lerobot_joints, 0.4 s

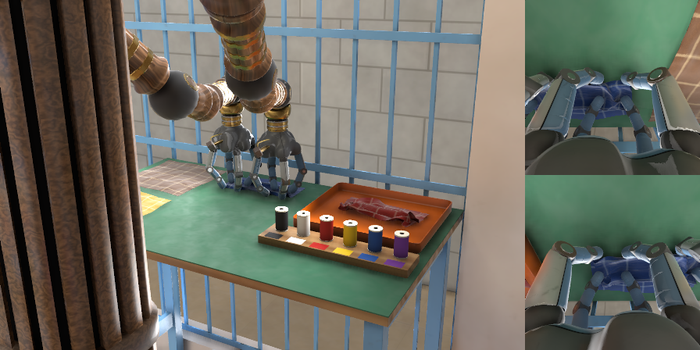R joints -29 48 14 31 -11 -78 -24, 772 82 -2, 1 0 -100, 70 72 1, 56, tips 0 -37 178, 37 0 179, 1 38 179, -39 -1 178. L joints -32 42 64 63 -36 -85 -65, 761 229 -1, 1 0 -100, -72 70 -1, 53, tips 0 35 179, 35 0 179, 1 -38 179, -37 1 179. Torso joints 515. Base. Camera -643 -750 618, 80 50 -33, 52 -85 -2
{"right_j1.pos": -29.3, "right_j2.pos": 48.1, "right_j3.pos": 14.3, "right_j4.pos": 31.5, "right_j5.pos": -10.9, "right_j6.pos": -78.2, "right_j7.pos": -23.9, "right_grip.pos": 29, "right_thumb_x.pos": 0.0, "right_thumb_y.pos": -37.4, "right_thumb_z.pos": 178.5, "right_index_x.pos": 36.6, "right_index_y.pos": -0.3, "right_index_z.pos": 178.9, "right_middle_x.pos": 1.1, "right_middle_y.pos": 38.1, "right_middle_z.pos": 178.7, "right_ring_x.pos": -38.7, "right_ring_y.pos": -0.6, "right_ring_z.pos": 178.4, "left_j1.pos": -32.3, "left_j2.pos": 41.5, "left_j3.pos": 63.5, "left_j4.pos": 62.9, "left_j5.pos": -36.3, "left_j6.pos": -84.7, "left_j7.pos": -65.1, "left_grip.pos": 27, "left_thumb_x.pos": 0.0, "left_thumb_y.pos": 35.2, "left_thumb_z.pos": 178.8, "left_index_x.pos": 35.1, "left_index_y.pos": -0.2, "left_index_z.pos": 179.4, "left_middle_x.pos": 0.8, "left_middle_y.pos": -37.8, "left_middle_z.pos": 178.9, "left_ring_x.pos": -36.8, "left_ring_y.pos": 0.9, "left_ring_z.pos": 179.1, "t1.pos": 515.3, "forward.pos": 0.0, "left.pos": 0.0, "turn_left.pos": 0.0}

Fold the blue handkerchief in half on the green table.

{"right_j1.pos": -28.5, "right_j2.pos": 50.4, "right_j3.pos": 14.0, "right_j4.pos": 26.6, "right_j5.pos": -11.3, "right_j6.pos": -76.1, "right_j7.pos": -23.5, "right_grip.pos": 22, "right_thumb_x.pos": 0.0, "right_thumb_y.pos": -30.9, "right_thumb_z.pos": 178.5, "right_index_x.pos": 28.8, "right_index_y.pos": -0.3, "right_index_z.pos": 178.9, "right_middle_x.pos": -0.4, "right_middle_y.pos": 30.6, "right_middle_z.pos": 178.7, "right_ring_x.pos": -32.3, "right_ring_y.pos": -0.2, "right_ring_z.pos": 178.4, "left_j1.pos": -31.3, "left_j2.pos": 42.1, "left_j3.pos": 63.1, "left_j4.pos": 61.2, "left_j5.pos": -36.7, "left_j6.pos": -84.2, "left_j7.pos": -64.7, "left_grip.pos": 20, "left_thumb_x.pos": 0.0, "left_thumb_y.pos": 27.0, "left_thumb_z.pos": 178.8, "left_index_x.pos": 25.7, "left_index_y.pos": -0.2, "left_index_z.pos": 179.3, "left_middle_x.pos": 0.0, "left_middle_y.pos": -30.2, "left_middle_z.pos": 178.9, "left_ring_x.pos": -29.2, "left_ring_y.pos": -0.1, "left_ring_z.pos": 179.1, "t1.pos": 514.9, "forward.pos": 0.0, "left.pos": 0.0, "turn_left.pos": 0.0}
